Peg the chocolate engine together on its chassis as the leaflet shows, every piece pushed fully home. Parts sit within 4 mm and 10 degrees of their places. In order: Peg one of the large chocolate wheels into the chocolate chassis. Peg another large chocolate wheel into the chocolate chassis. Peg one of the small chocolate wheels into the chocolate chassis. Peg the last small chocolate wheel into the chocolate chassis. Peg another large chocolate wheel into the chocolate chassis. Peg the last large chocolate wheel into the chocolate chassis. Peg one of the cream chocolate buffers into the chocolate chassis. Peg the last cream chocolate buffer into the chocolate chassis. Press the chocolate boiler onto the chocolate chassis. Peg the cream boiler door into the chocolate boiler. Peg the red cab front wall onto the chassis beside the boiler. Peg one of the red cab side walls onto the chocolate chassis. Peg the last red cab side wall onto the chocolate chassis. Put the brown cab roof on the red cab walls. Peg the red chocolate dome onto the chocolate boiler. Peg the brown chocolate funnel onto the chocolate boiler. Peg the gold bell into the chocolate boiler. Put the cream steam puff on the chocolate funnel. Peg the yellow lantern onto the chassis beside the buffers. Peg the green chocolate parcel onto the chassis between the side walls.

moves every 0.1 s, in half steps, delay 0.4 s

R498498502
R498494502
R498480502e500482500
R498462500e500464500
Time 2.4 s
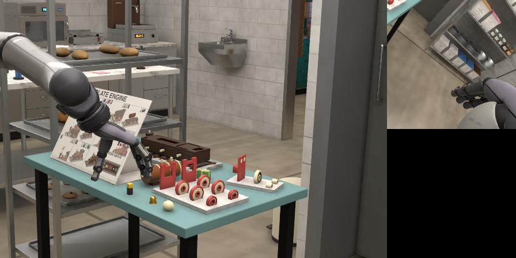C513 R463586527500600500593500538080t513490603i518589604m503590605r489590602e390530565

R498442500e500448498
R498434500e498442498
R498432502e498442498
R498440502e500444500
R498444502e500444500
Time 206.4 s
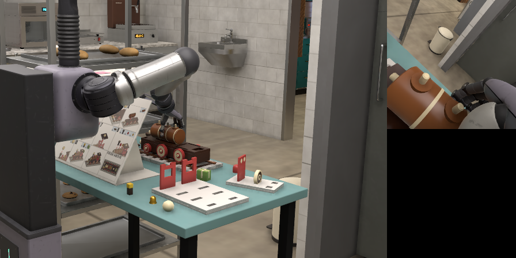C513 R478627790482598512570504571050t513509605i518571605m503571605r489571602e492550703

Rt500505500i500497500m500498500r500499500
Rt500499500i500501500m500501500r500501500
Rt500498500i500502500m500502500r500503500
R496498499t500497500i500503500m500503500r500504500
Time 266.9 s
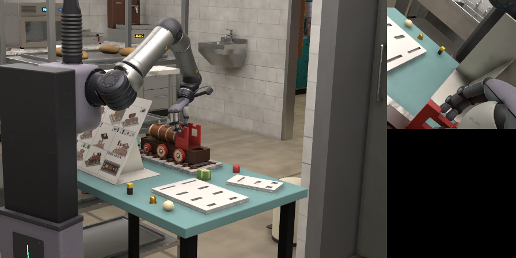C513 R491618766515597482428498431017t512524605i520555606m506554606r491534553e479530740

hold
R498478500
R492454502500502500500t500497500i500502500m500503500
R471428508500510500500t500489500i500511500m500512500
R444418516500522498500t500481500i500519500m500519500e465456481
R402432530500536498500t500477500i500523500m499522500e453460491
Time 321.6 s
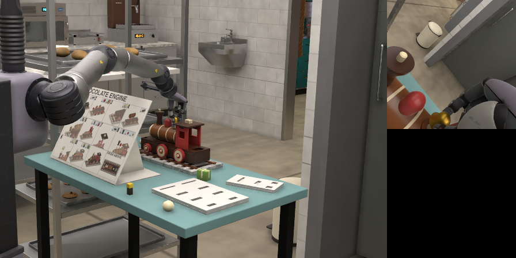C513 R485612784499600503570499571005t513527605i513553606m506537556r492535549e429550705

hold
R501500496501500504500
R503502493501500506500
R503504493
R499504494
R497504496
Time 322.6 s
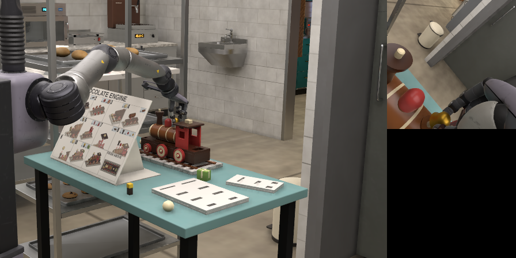C513 R486613783496600503570500571005t513527605i513553606m506537556r492535549e430550705

hold
hold
hold
R498500498
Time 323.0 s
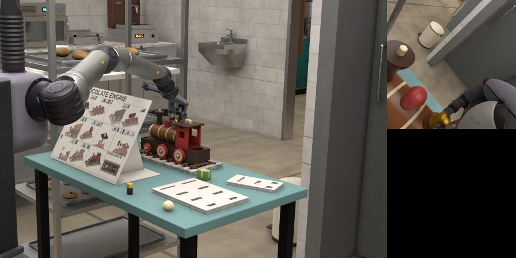C513 R486614782496600503570500571005t513527605i513553606m506537556r492535549e430550705

R498504498
R498510498
R498514498
hold
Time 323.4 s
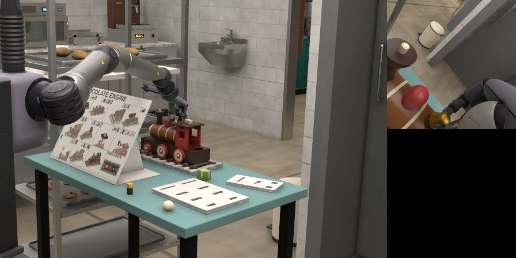C513 R486615783496600503570500571005t513527605i513553606m506537556r492535549e430550705

R500506498t500504499i500495499
Rt500501500i500498500
Rt500499500i500501500
R500500498t500498500i500502500
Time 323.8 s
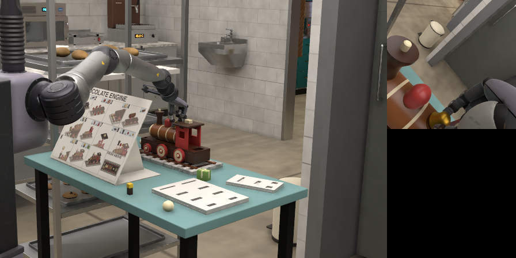C513 R485616783496600503570500571005t513527605i513553606m506537556r492535549e430551705

R498498500t500497500i500503500
R498496500t500496500i500504500
Rt500495500i500504500m500500502r500499503
Rr500499504
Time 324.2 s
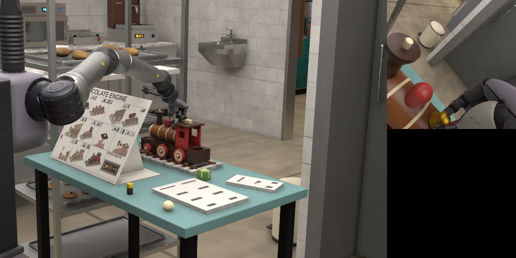C513 R486617782496600503570500571008t513525605i513555606m506537556r492535549e430552705

Rm500500505r500499504
Rr500500503
Rm500499504r500500502
R498494498m499500502
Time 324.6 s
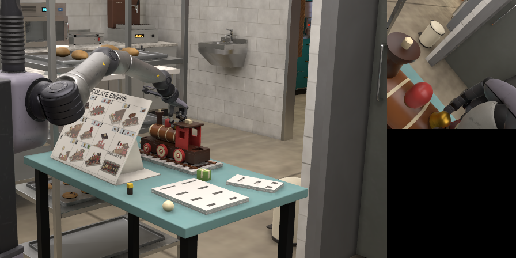C513 R486617783496600503570500571014t513521605i513559606m506537557r492534551e430552705

R498476498i500499500
R499456494t500497500i500502500m500500501
R508432472502494502500t500491500i500509500
R523420444505488503500
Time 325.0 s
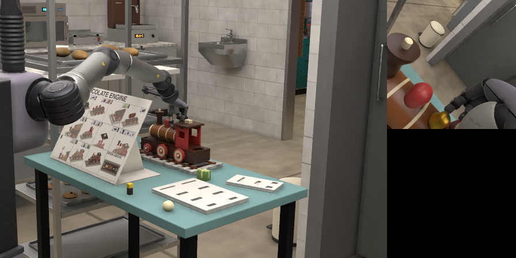C513 R486617783496600503570500571015t513520605i513559606m506537561r492534555e430552705

R543430403506480507500i500506499
R555454372506472509500
R557476349509466512500
R549490341509460514500
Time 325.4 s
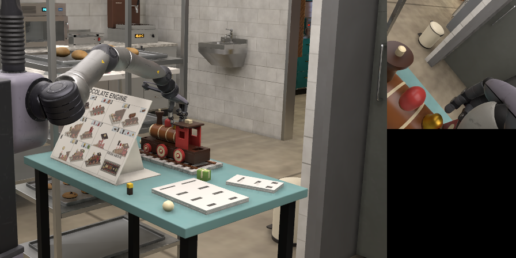C513 R487610781496600504569500572023t513515605i513565606m505537562r492534555e431544702

R535494333509456514500
R520496332510452516500
R504498330508450519500
R491500330506448519500
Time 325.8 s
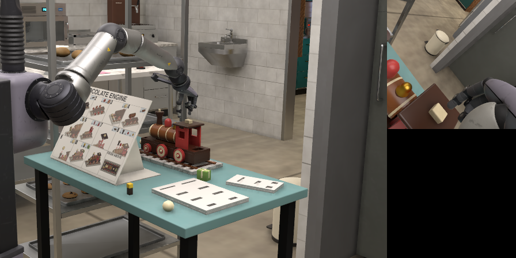C513 R496603761490599507559500581028t513511605i513568605m505536563r492534555e445528684

R479502329504446520500e545508352
R473502330504446522500e529512365
R467502329502446522500
R465502330501448522500
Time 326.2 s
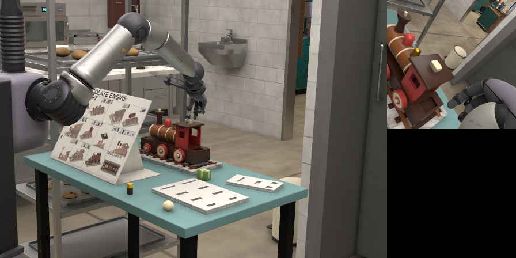C513 R499602730478597508533500595028t513511605i513568605m505536563r492534555e460524656

R465502330496448521500e492500430
R465504330496450521500e479486470
R465510330494454520500e476476505
R466520334493458518500e482478530
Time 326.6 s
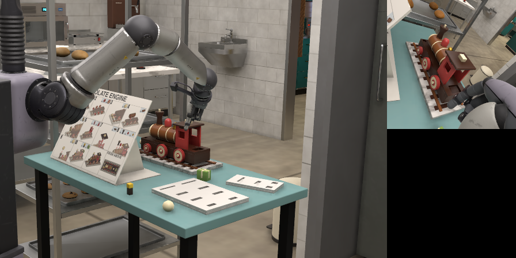C513 R495602707468595503507499600028t513511605i513568605m505536563r492534555e464526634

R470548345493464516500e500494551
R474578362495468513500e524518568
R480610394494476509500e547546562
R488632423495484505500e561570538
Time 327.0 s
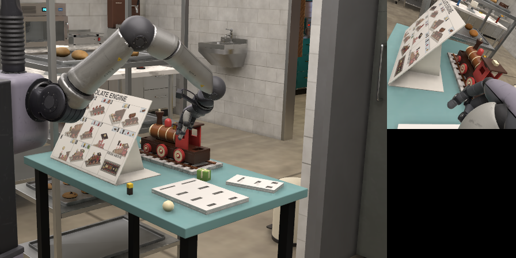C513 R488604680458591492480499598028t513511605i513568605m505536563r492534555e461523631

R493632455
R495618475
R496590489
R497566496
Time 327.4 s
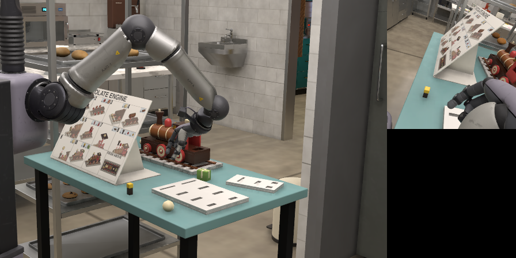C513 R484617659454587483464499593028t513511605i513568605m505536563r492534555e466528640

R498538498
R498520500
hold
R498500500500500500500
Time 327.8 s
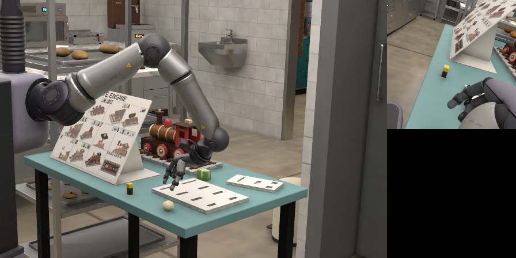C513 R483635654454587481462500592028t513511605i513568605m505536563r492534555e473539639

hold
R498498500
hold
hold
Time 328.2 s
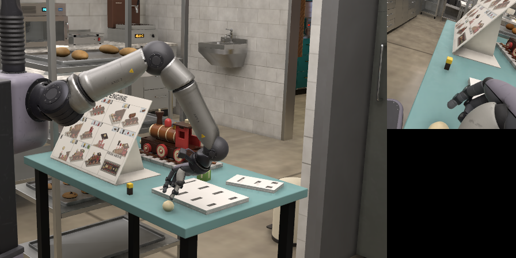C513 R483639654454587481462500592028t513511605i513568605m505536563r492534555e474541639

R498500502
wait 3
R499516504
R499532506
R499544506
R501544504t500502500i500499500
R500536502i500498500
R498528500t500501500
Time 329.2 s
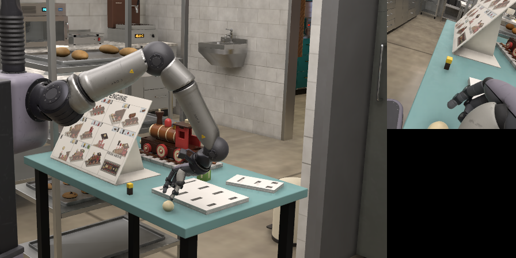C513 R483640655454587481462500592028t513511605i513568605m505536563r492534555e475543639

hold
R498508500
hold
Rt500504500i500496500
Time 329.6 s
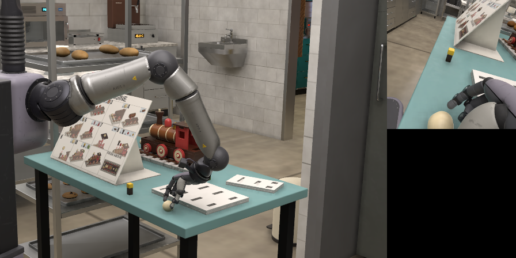C513 R484647655453586481462500592026t513513605i513567605m505536563r492534555e478548638

Rt500505500i500495500
hold
Rt500504500i500496500
Rt500505500i500496500
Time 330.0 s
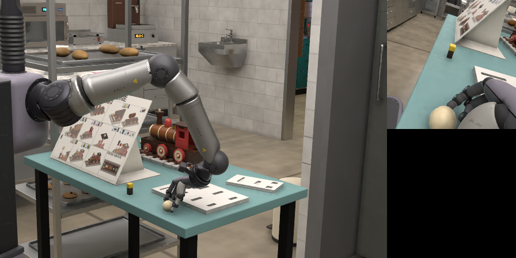C513 R484649655454587481462500592026t513513605i513566605m505536563r492534555e478549638

Ri500496500
Rt500503499i500498499
Rt500506498i500494498m500500498r500500498
Rt500507498m500500497
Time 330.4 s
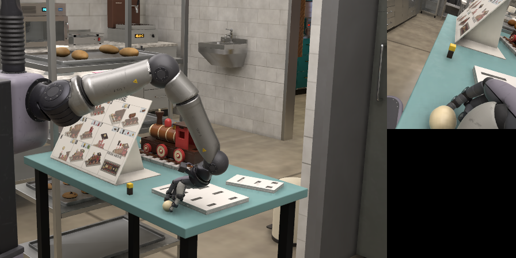C513 R484649655454587481462500592017t513518605i513561605m505536563r492534555e478549638

Ri501493499r500500497
Rm500500497
Rm500500497r500500498
Rr500500498
Rm500500497r500500498
hold
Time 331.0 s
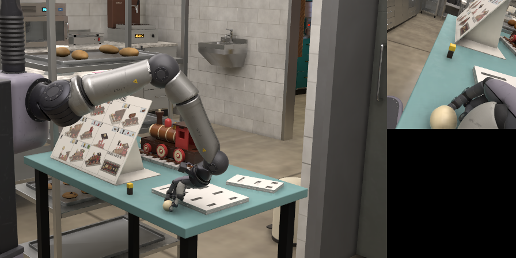C513 R484649655454587481462500592016t513519604i513560605m506537559r492534552e478549638

R498496500
R498488500m500501498r500501499
R497476505
R496466521e490474519
R495458546
R491450584500504500500
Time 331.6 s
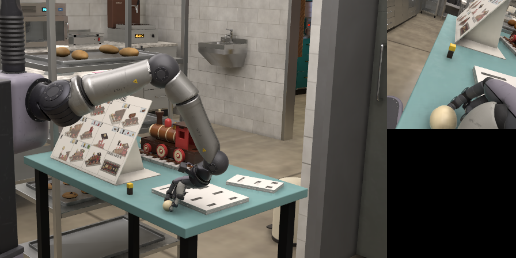C513 R484649655454587481462500592016t513519604i513560605m506537555r492534550e478549638

R485444617500508500500
R482440642500516500500t501506499r500501499
R481438655500524500500
R480438661500530500500e471460555
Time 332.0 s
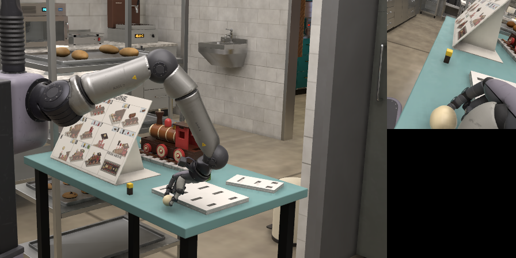C513 R483644659454587481462500592016t513519604i513560605m506538554r492535549e476544641

R481438663500536500500
R481438665500540500500
R479438666500542500500
R479436666502544500500
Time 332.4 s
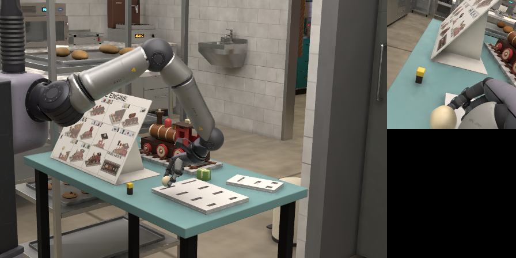C513 R481634682452587485471500596017t513519604i513560605m506538554r492536548e472537649

R479436664502546498500e455470558
R481436663502548498500e450472563
R481438663500550498500e443476569
R479438666502550500500e440484574
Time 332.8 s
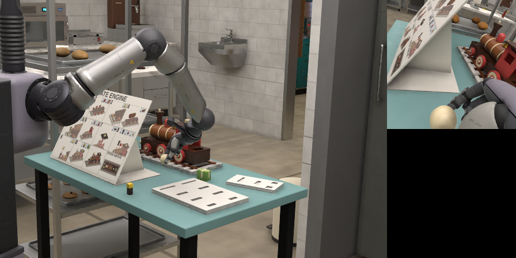C513 R479625708450587495491501600017t513519604i513560605m506538554r492536548e466532658

R479438666502548500500
R479438666502546500500
R479436666500544498500
R479436666500542498500
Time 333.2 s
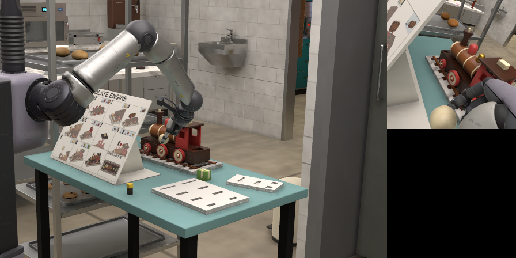C513 R476615735452587507517502599017t513519604i513560605m506538554r492536548e458528670

R479436666502540498500
R478440668502536498500
R479444664502530500500
R477468637502522500500
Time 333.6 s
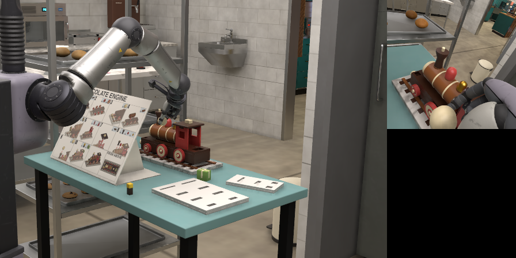C513 R474605762455587518541502591017t513519604i513560605m506538554r492536548e445529684

R478494603
R484520561
R492532528
R496528509
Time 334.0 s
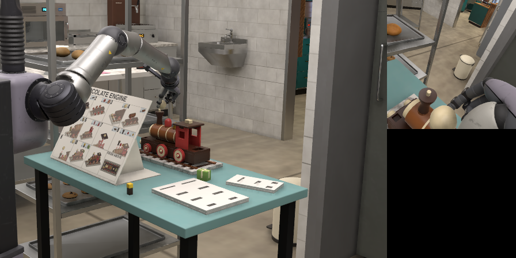C513 R472596788459588526558502582017t513519604i513560605m506538554r492536548e436542699

hold
R498506500
hold
hold
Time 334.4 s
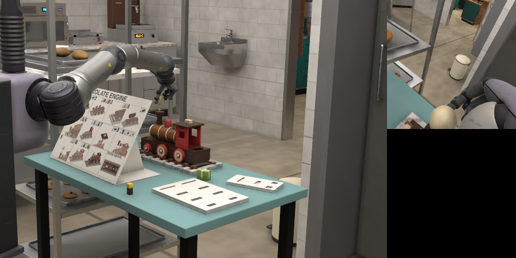C513 R470599798461588528561502579017t513519604i513560605m506538554r492536548e436552703

hold
hold
hold
hold
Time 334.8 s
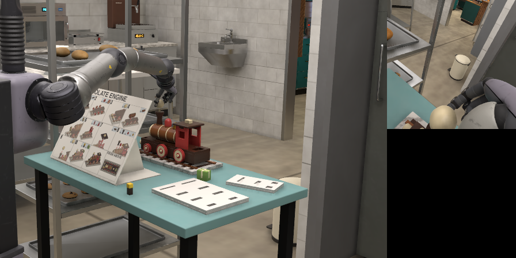C513 R470601799461587528561502579017t513519604i513560605m506538554r492536548e436552703

R497496496
hold
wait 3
R498502498498500498500
R498504498496500499500
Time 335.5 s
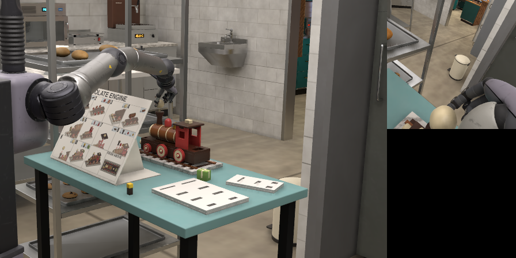C513 R470601799461587528561501579017t513519604i513560605m506538554r492536548e436552703

R498506498
R498506498
R498510498
R498510498
R498508498
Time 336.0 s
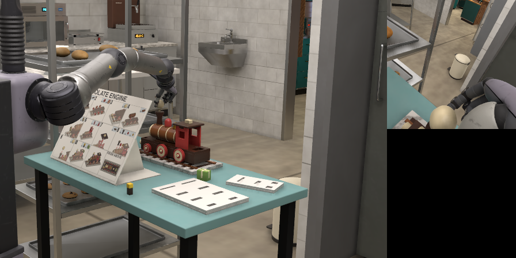C513 R470601799461588527561502579017t513519604i513560605m506538554r492536548e436553703

hold
hold
hold
hold
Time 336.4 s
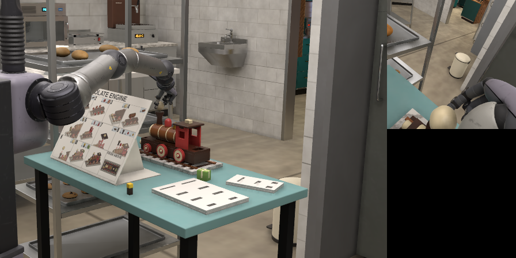C513 R470603798461588527561503579017t513519604i513560605m506538554r492536548e436554704

R498506498
R498512498
R498512498
R498506498t501505499i500495499
Rt500502500i500498500
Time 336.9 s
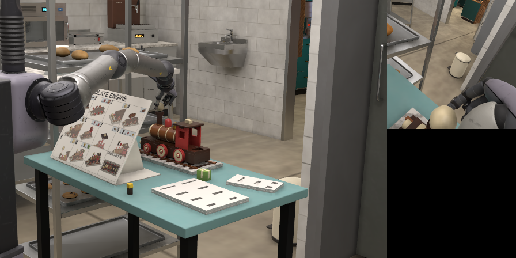C513 R470604798461588527561503579017t513519604i513560605m506538554r492536548e436554704

Rt500499500i500501500
R498498498t499498500i500502500
Rt499496500i500504500
Rt500495500i500505500
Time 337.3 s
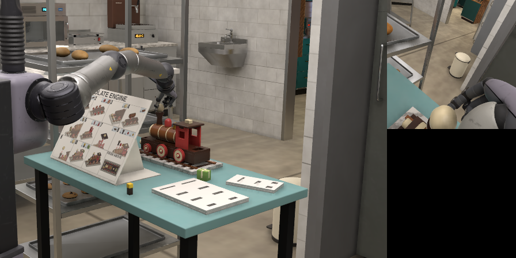C513 R470605798461588527561503579017t513519604i513560605m506538554r492536548e437554704

Rt500495500i500504500m500499504r500499503
Rt500496500i500503500m500499506r500498505
Rm500499506r500498505
Rm500500504r500499504
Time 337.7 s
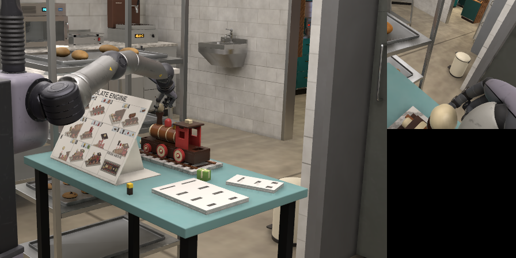C513 R470605798461588527561503579022t513516604i513563605m506538554r492536548e437554704

Ri500501500m500500503
R498494498r500500502
R498476498
R500450498t500505500i500496500
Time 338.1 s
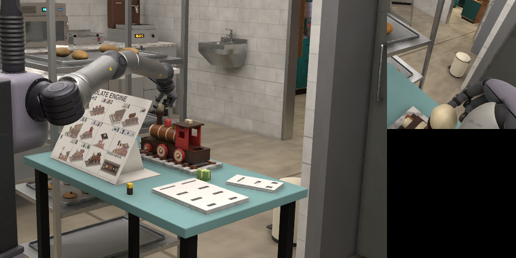C513 R470605798461588527561503579027t513512604i513566605m506536561r492533554e437554704

R514418489497502495500
R529396480492504491500t500505500i500495500
R538398476492504489500t500504500i500496500
R539418473489504488500
R537436474491504488500t500506499i500494499m500500498r500500498
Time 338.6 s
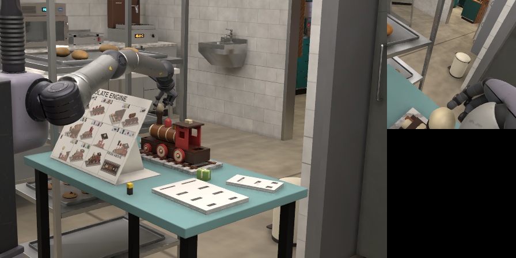C513 R471599798462588526561503579022t513515604i513564605m506536562r492533555e436552703

R538444476492504489500t500501500i500499500m499500500r500501500
R536446476492504489500m500500501e547544490
R531454473492504489500r500500501e527514490
R523468465492504489500
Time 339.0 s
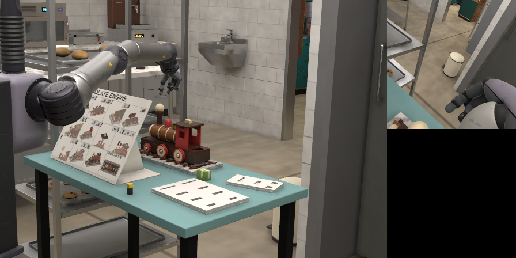C513 R476586795467591523563503578017t513518604i513560605m506536562r492533555e439550701

R518474459492504489500
R513478456492504489500
R513480454491504488500
R517482456490504490500
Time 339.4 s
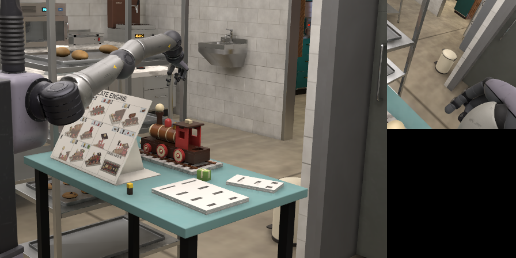C513 R483578790473594519565503576016t513519604i513560605m506536562r492534555e443551700

R516486450489504488500
R510498429484506483500
R500514402481510477500e418418470
R489526388476510474500e413418463
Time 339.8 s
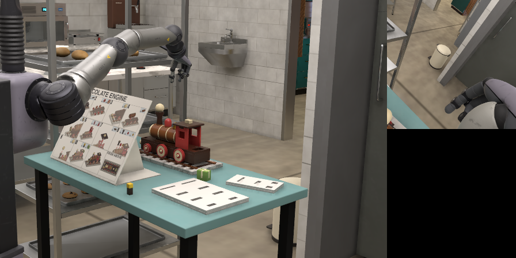C513 R486575784479596516566502575016t513519604i513560605m506536562r492534556e437541698

R486524411481508479500e436440468
hold
hold
R499504494
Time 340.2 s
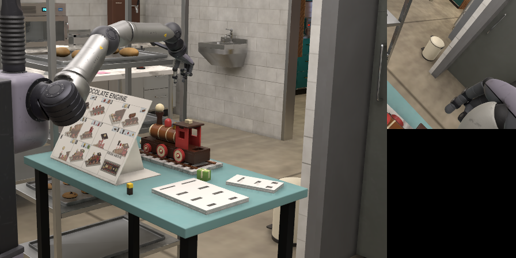C513 R488576772488599509570502572016t513519604i513560605m506536562r492534556e426530694

hold
hold
hold
hold
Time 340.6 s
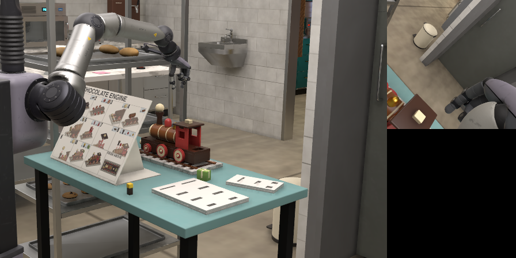C513 R487578764495600503572501570016t513519604i513560605m506536562r492534556e422526692

R500500498498500500500
R503502493
R510510481495504503500e515496493
R519518465491508504500e526490486
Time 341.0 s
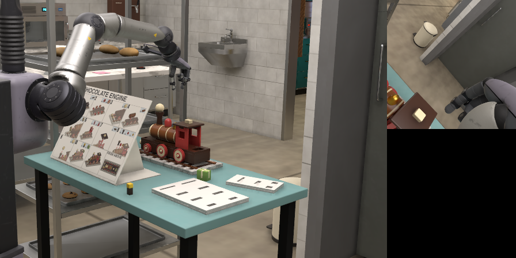C513 R487579763495600502572502570016t513519604i513560605m506536562r492534555e421526692

R528528449487510507500e536488478
R534536436483512508500e545484472
R536542425482512510500e556484464
R534544419480512510500e564482456
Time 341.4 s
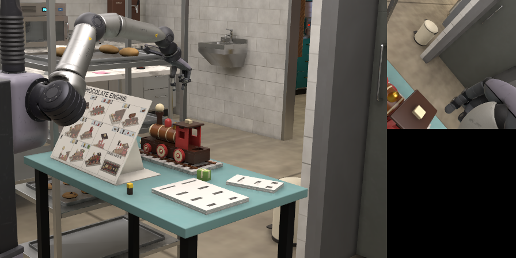C513 R488580761494600500573505569016t513519604i513560605m506536562r492534556e423525691

R532546418479510508500e571484447
R530544420481508506500e575486440
R525540425482504504500e578490433
R523532434486500501500e577494429
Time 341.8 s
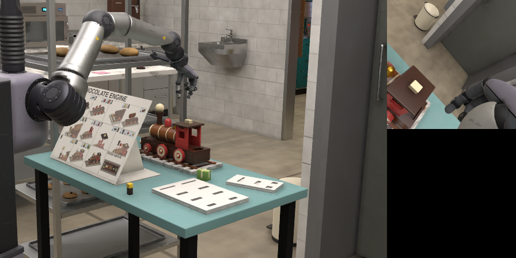C513 R494587750489599491577515563016t513519604i513560605m506536562r492534556e431523686

R520520447493496495500e574498425
R519510461498492492500e572504422
R517500474504490489500e568510423
R517490484509490486500e560514426
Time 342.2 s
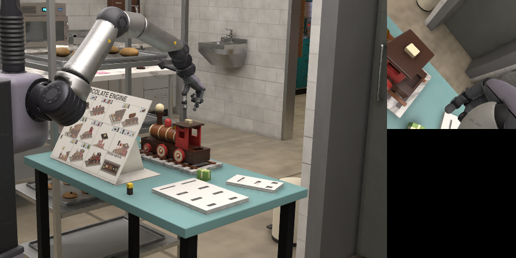C513 R499594737485597481578523558016t513519604i513560605m506536562r492534555e443521676

R517482494513490483500e553516430
R515474501517492482500e546516435
R513472503517492484500e538516445
R511472506516494487500e531516453
